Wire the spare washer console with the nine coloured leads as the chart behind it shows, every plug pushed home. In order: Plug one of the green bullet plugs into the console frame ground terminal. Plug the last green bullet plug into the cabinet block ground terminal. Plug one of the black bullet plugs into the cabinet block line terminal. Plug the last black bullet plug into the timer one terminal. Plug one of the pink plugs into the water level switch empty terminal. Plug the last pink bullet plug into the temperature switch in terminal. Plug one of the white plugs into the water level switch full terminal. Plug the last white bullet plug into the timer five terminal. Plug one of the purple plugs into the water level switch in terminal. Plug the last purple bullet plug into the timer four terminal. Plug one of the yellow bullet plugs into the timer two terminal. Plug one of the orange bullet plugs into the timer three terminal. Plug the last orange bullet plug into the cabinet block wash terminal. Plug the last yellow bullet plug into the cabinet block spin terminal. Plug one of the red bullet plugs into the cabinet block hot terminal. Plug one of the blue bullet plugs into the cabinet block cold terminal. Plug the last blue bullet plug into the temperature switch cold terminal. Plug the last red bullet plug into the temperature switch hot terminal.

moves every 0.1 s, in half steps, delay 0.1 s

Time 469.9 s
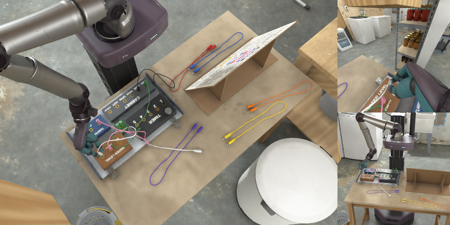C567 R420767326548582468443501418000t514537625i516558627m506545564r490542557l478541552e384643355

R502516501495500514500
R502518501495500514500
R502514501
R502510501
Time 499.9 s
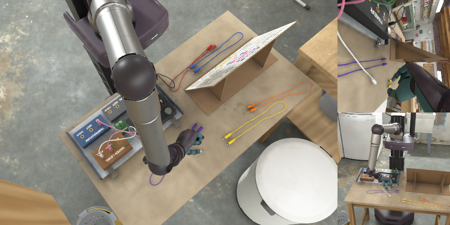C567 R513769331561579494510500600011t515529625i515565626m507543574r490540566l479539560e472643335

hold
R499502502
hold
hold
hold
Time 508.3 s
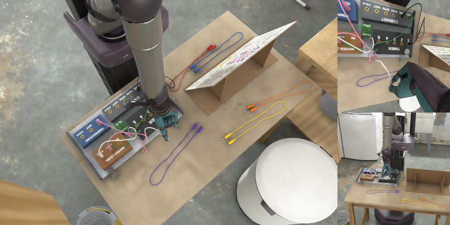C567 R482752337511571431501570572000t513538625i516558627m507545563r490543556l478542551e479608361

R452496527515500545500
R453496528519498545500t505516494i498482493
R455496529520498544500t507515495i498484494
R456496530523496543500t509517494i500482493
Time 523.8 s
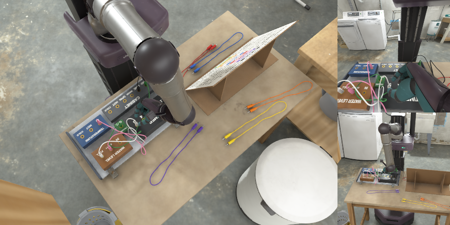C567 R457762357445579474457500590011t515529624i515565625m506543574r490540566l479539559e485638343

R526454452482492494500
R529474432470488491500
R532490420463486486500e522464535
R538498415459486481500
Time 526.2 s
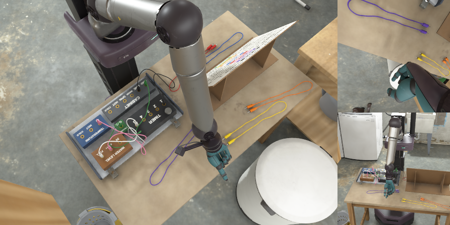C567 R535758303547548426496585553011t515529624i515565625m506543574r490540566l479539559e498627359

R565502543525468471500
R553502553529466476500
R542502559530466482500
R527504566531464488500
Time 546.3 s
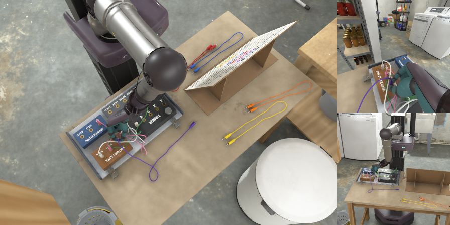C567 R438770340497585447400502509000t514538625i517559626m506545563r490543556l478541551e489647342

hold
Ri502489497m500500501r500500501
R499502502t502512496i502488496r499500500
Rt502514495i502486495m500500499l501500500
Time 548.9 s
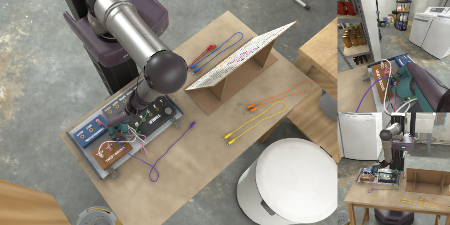C567 R437772340497585447400502509000t514539625i517558626m506545563r490543556l478541550e490650341

hold
hold
hold
hold
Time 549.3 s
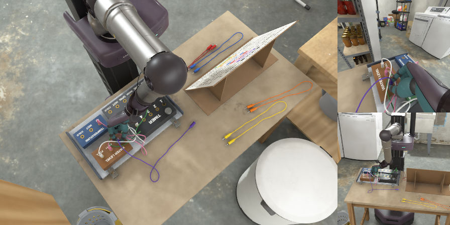C567 R437773340497585447400502509000t514539625i517558626m506545563r490543556l478541550e489650341

R500502500
R499498502
Rt503519492i502480491m500500502r500499502l501500501
Rt502503498i500494497m500499507r500499504l501498505
R499500502t502492500i499505500m500499506r500496507l501497506
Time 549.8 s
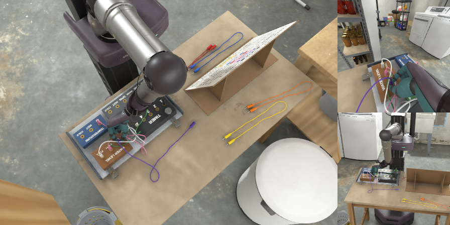C567 R437773340497585447400502509000t513538624i516559626m506545564r490543557l479541551e489650341

Rt502490500i499506500m500499508r500498508l500498507
Rt502490500i499506500r500499505l500500506
Rt500495500r500501503l500500505
Rt500499500i500501500m500500502r500500501
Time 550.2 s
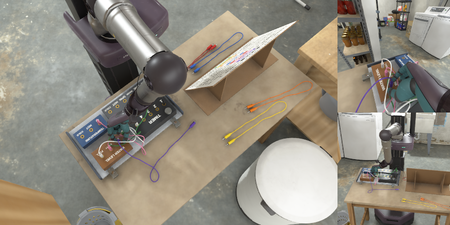C567 R437773340497585447400502509011t515528624i515564625m506543573r490540565l479539559e489650341

Rt500501500r500500501l500500502
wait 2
R504494491t500505500i500495500l500500499
R511484478500498500500
R516464467503496500500i501495500
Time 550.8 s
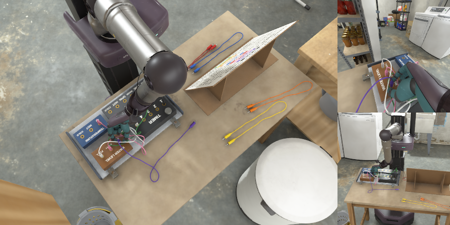C567 R438772339497585447400502508008t515531624i515563626m507543574r490540566l479539561e489650341

R520444465507494500500t500504500i500499499l500500499
R517420476517488500500t500504500
R516408492524482500500t500504500
R525424520532478500500t500504500
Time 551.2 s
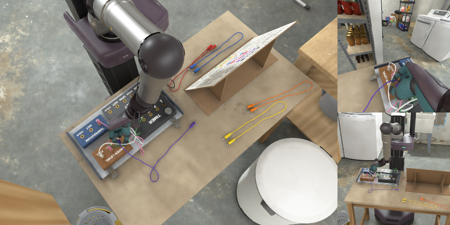C567 R441763334499588453400501504002t515536624i515561625m507543575r490540566l479539560e488637345

R540452543536474501500t500504500i500501500
R553486560539474503500t500504500i500501500
R560508564538472505500t500504500
R560522567537474507500t500504500i500502500
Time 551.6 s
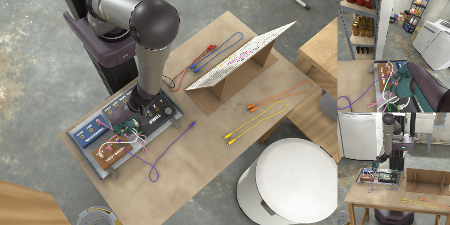C567 R448756341504596472401501490000t515540624i515562625m507543575r490540566l479539560e485621353

R560530567536474508500t500505500
R557530565531476508500t500502500i500499500
R552530559527480507500t500503498i500496499m500500498r500500498l500501498
R540524548519486504500t500499500i500497501m499500500r500500499l500501500
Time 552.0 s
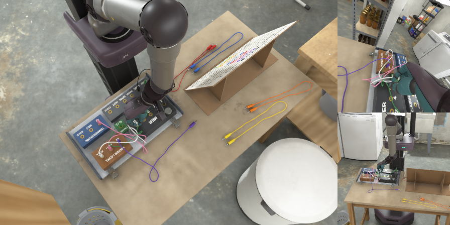C567 R459760353502600492403500475000t515545624i516563625m507543575r490540566l479539560e490622355

R529520535513492502500i500497501r500500501
R517512522i500497501m500500501r500500501l500500501
R505506511504498501500i501494500
R500502503i501494500
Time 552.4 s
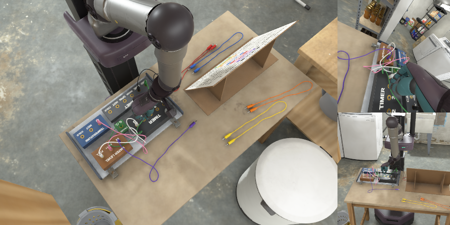C567 R463764359500600499404500471000t515543624i516559626m506543574r490540566l479540560e493626355

Ri501493500
Rt500502499i500496499
Rt501505498i501494497m500500497r500500498l500500498
Rt501505498r500500497
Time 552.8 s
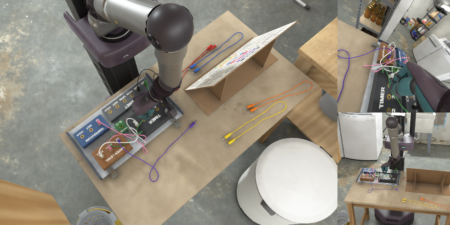C567 R464764359500600500405500470000t515541625i516553626m506543574r490540566l478540560e493626355

Ri500498499m500500497l501500498
Rt500503499i500499500m500500499r500500499
R497502500i500501500m500500501r500500501l500500501
R497508500t500505498i500498499m500500502
R497520500t501507498i501496499m500501500r500501500l500500499
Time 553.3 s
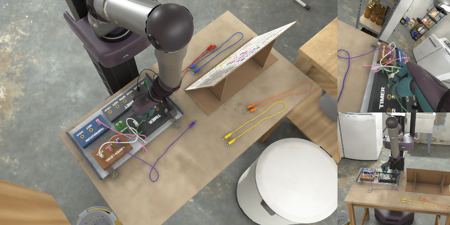C567 R464764359500600500405500470000t515540625i517552626m506543571r490540564l479540558e493626355

R499532502t500504499i500499500m500500499r500500499
R498536503m500500499r500500499l501500500
R499534502t501506498i501497499l501500500
R497528500t501506498m500500499r500500499l500500499
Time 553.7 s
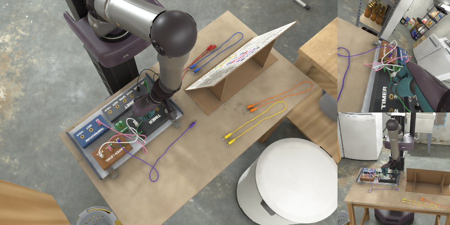C567 R464768359500600500405500470000t515541625i516552626m506544571r490540563l479540557e495631354

R497520500m500500498r500501498
R497512500m500500498l500500498
Rm500500498
Rr500500499
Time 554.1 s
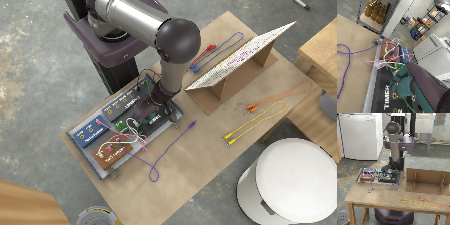C567 R463772359500600500405500470000t515542624i517553626m506544570r490541562l479540556e497635353

Rt500504498
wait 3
R491502509l500501500
R484500518
R472500532500500500500i500497499
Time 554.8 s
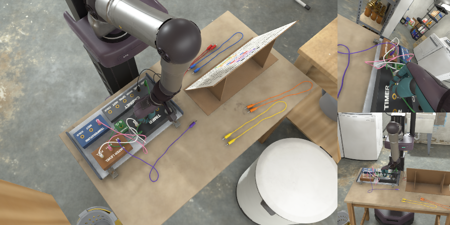C567 R463772360500600500405500470000t515541624i517552626m506544569r490541561l479540555e497635353

R467500540
R467500540t500506499
R471498534t500508499i500496499e521514515
R479500522t501508499
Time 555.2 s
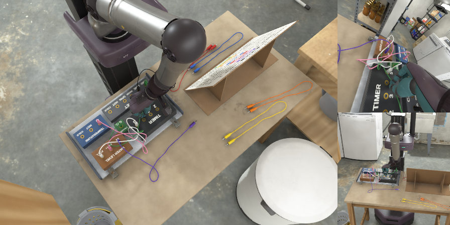C567 R458772366500600500405500470000t514542624i517552626m506544569r490541561l479540555e500637354

hold
R495500504t501507498i501494498
hold
hold
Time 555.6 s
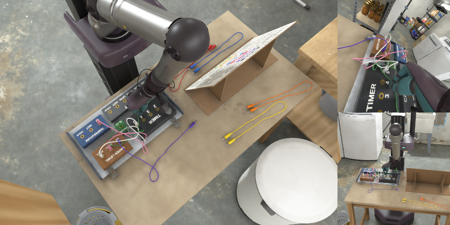C567 R457772368500600500405500470000t514543625i517554626m506544569r490541561l479540555e502639356

R497488500t501506499i500495498
R497476500t501498500i500501499m500500502r500500502l500500501
R497460500t501489500i499508499m500500505r500499504l501498503
R497452500t501486499i499510499m500500505r500499505l500499504
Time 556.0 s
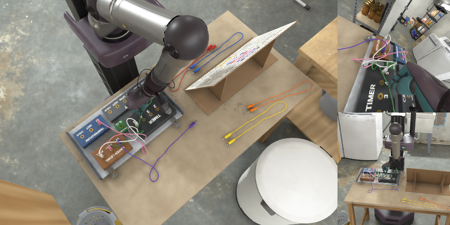C567 R457770368500600500405500470000t514542625i516555626m506544570r490541562l478540556e502637356

R500450500r500499503l500499503
R497456500
R497470500
hold
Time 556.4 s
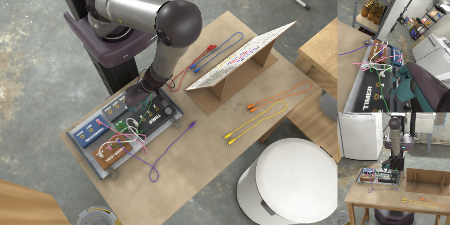C567 R457762368500600500405500470009t515530624i515564625m506544574r490540566l478539559e498628358

hold
hold
hold
R509492491
R521482481
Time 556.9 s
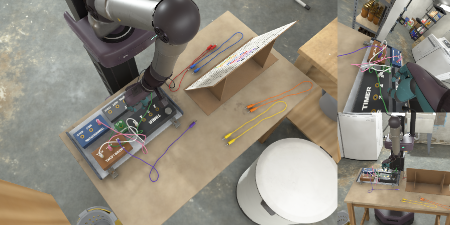C567 R457761368500600500405500470010t515529624i515564625m506544574r490540566l478539559e496625359

R538468468
R548460463500502497500
R553466467498504486500
R552478471496506470500
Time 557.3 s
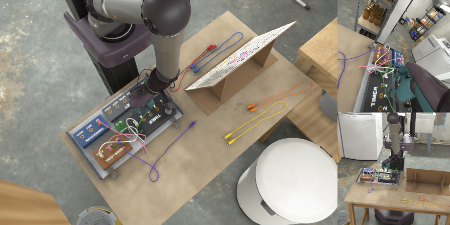C567 R463756362501600500404501471010t515529624i515564625m506544574r490540566l478539559e491619360

R556492473496508458500
R561498472496510453500
R568502473497510452500
R572504470499512450500
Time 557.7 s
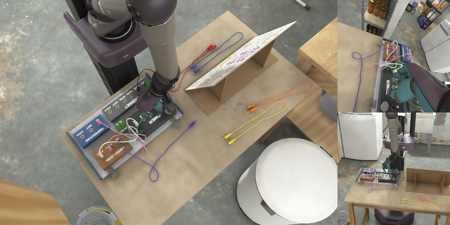C567 R474754357523597497406522475010t515529624i515564625m506544574r490540566l478539559e485612361

R575504470500510451500
R577506471503510451500
R577506471507510451500
R577508474510510451500
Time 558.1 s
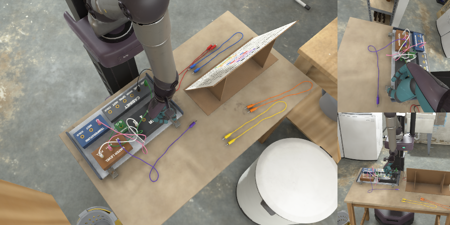C567 R488755352549587495414547481010t515529624i515564625m506544574r490540566l478539559e481610361

R576508476514508453500
R576508476516508453500
R575508477520506455500
R571508479524506456500
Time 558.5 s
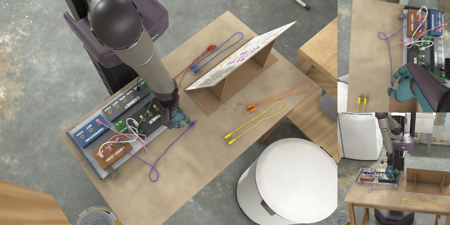C567 R502756348570571498429570490010t515529624i515564625m506544574r490540566l478539559e468614349

R568508484531504460500
R561508490535504464500
R554508497540502472500
R546508501543500477500
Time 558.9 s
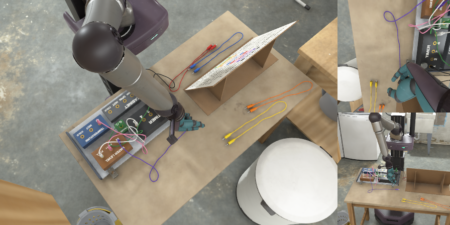C567 R514757346584553507446584506010t515529624i515564625m506544574r490540566l478539559e457622341

R535508505545500485500
R526508508547498492500
R514506512549498500500
R507506515549496507500
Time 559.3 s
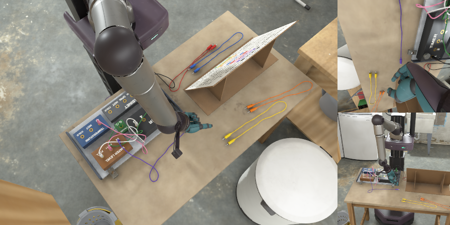C567 R521758347588543520453584528010t515529624i515564625m506544574r490540566l478539559e467626341

R500504514547496514500
R494504515545496520500
R487504515543498523500
R482504514540498526500
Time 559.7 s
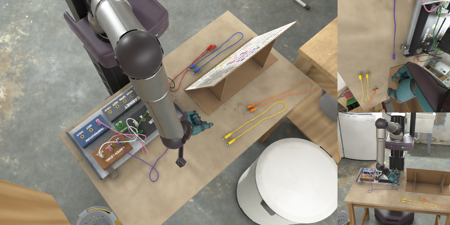C567 R521759350584543533446569549010t515529624i515564625m506544574r490540566l478539559e476631342

R480502515539498528500
R478502514538496532500
R476502513536496535500
R475504511533496536500
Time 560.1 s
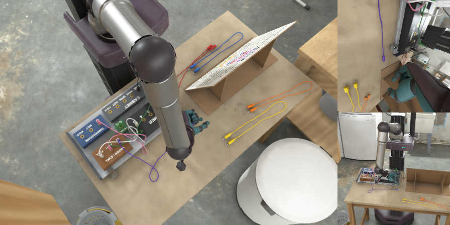C567 R517760353576548544436546561010t515529624i515564625m506544574r490540566l478539559e483636342

R476504510531498536500
R476504510529498538500
R477506508528498540500
R480512508527498538500
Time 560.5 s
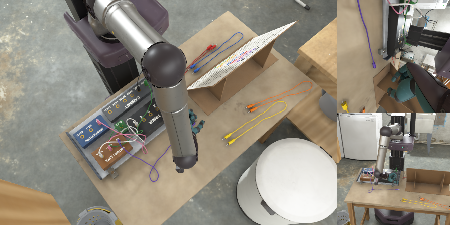C567 R513761355564554555428519566010t515529624i515564625m506544574r490540566l478539559e489643343

R482532504519498528500
R484554506510498517500
R488560504
R492554501
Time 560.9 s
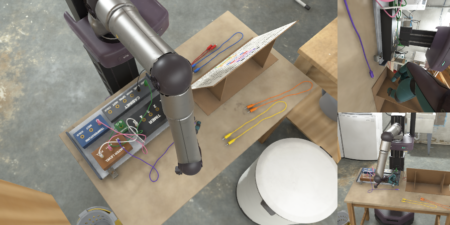C567 R510767356554557561425500566010t515529624i515564625m506544574r490540566l478539559e492653343

R496534499
hold
R499504502
hold
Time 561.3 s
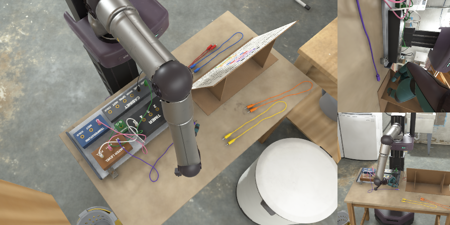C567 R509773356554558561425500566010t515529624i515564625m506544574r490540566l478539559e493660342

hold
R495510507499498504500
R495522511499496509500
R494532513499494512500
R495536511498494513500
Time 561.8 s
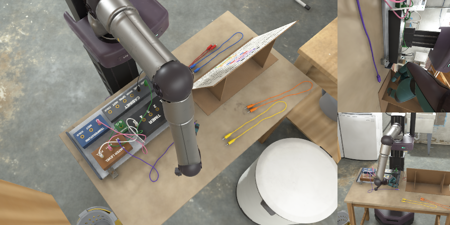C567 R509774357552559562425498566010t515529624i515564625m506544574r490540566l478539559e494661342

R495536507
R497534505
R499528502
R499520502
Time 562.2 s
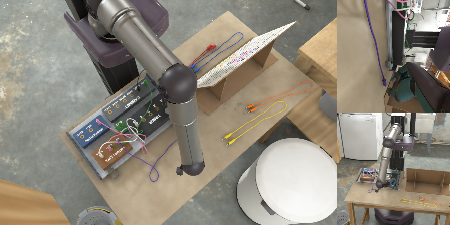C567 R508781358547562562423494564010t515529624i515564625m506544574r490540566l478539559e496667343

hold
R497504500
hold
hold
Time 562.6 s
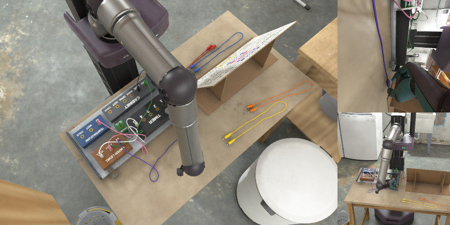C567 R508783358547562562423494564010t515529624i515564625m506544574r490540566l478539559e496670343

hold
R498500499505496496500
R497502498510494493500
R497504498510494493500
R498506499
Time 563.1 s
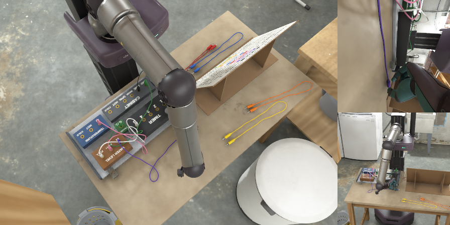C567 R508784358547559565422494562010t515529624i515564625m506544574r490540566l478539559e495671343

R499512502
R499518502
R499520502
R498516499
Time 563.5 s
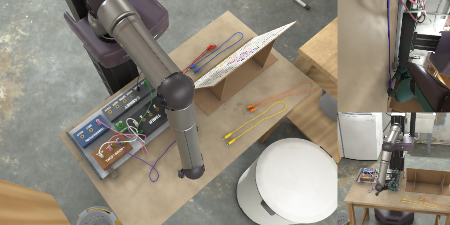C567 R508786358547557567421494561010t515529624i515564625m506544574r490540566l478539559e494675343

hold
R499508502t504499501
Rt503504501i500497501
hold
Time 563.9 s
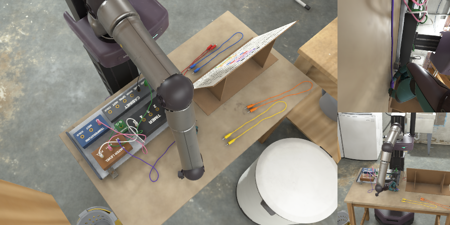C567 R508787357547557567421494561009t512530624i515565625m506544574r490540566l478539559e494677342

Rt503505500i500495500
Rt503507500i501492500
Rt503507500
Rt503506500i501491499
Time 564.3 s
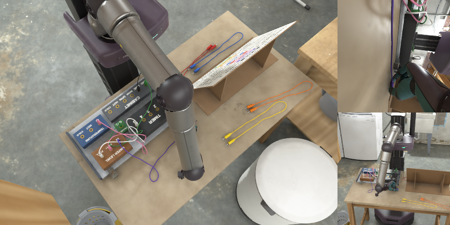C567 R508786357547557568421493561003t512535625i515563627m506544574r490540566l478539559e494677342

Rt503506499i502488498
Rt503503499i502490498
Rt503507498i502487496m500500499r500500499l500500499
Rt503510497i503484495m500500497r500500497l501500497
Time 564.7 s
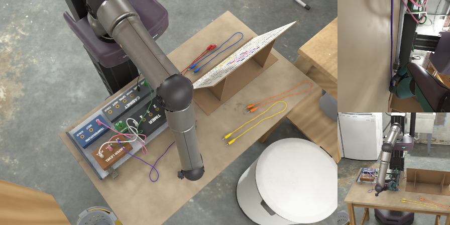C567 R508786357547557568421493561000t513537625i515561628m506544574r490540566l478539559e494677342

hold
Rm500500497r500500497l501501497
Rm500500497r500500497l501501497
hold
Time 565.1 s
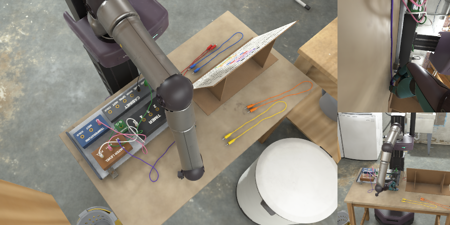C567 R508786357547557568421493561000t513538624i515561627m506544570r490540562l479539556e494677342

Rm500500497r500500497l500500498
hold
Rt503511496i503482494m500500497r500501497l500500498
Rt503515495i504478492m500500497l500501498
R500504503i504477492m500500497
R500486503t503515495m500500497r499501499l500501499
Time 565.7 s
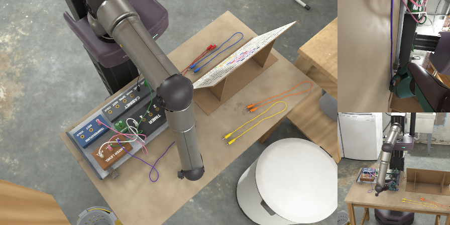C567 R508786357547557568421493561000t513539624i515561627m507544565r491541558l479540552e494677342

R499462502m500501498l500501499
R499434502
R497412500t502513496i502485495r500501499
R498392499t502509497i502489496
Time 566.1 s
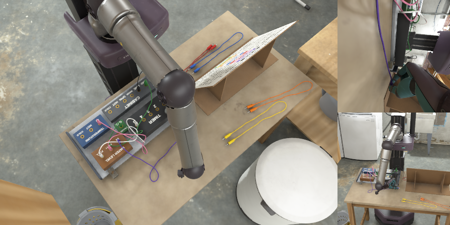C567 R508780357547558567421494561000t513537625i516558627m507545563r490541557l478542551e495671342

R501378496498500499500t502510497r500501500
R501382491492500494500t502513496i502487496r500501500
R502398484485500487500t502516495i502486496
R505428476475502480500t503517494i503484495
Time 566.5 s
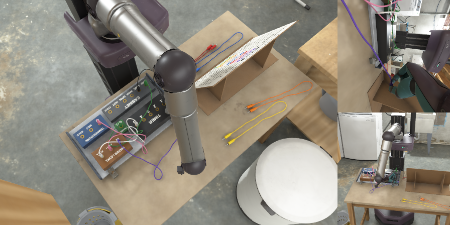C567 R508761356549559565421497562000t513536625i516558627m507545563r490542556l478542551e495652344

R506454470467502474500t503518494i503482494
R509474467462504473500t503516494i503484494
R510484465461504472500t502511497i501489496
R513488465458504473500t502509497
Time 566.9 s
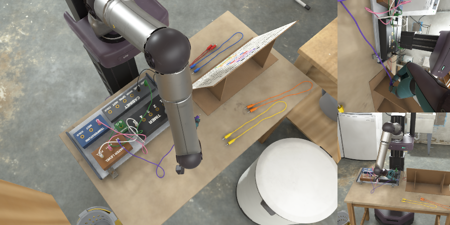C567 R510753351558562553423520561000t513537625i517558627m507545563r490543556l478542551e491636348

R513490465458504473500t503510497i501490497m500500501l500500501
R513490465458504473500t503512496i502488496
R511490466458504473500t503514496i502487496
R513490468457506474500t502511497i501490497
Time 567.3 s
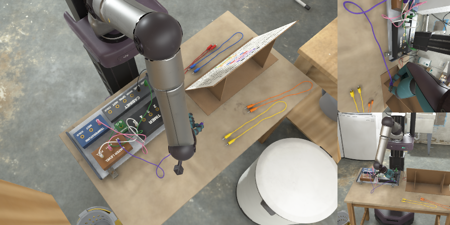C567 R513752344569562536430546555000t514537625i516558627m507545564r490543556l478542551e487627350

R512490469457508477500i501489497
R511490471456508479500
R510490473455510480500t502510497
R509492474454512482500t502512496i502487496
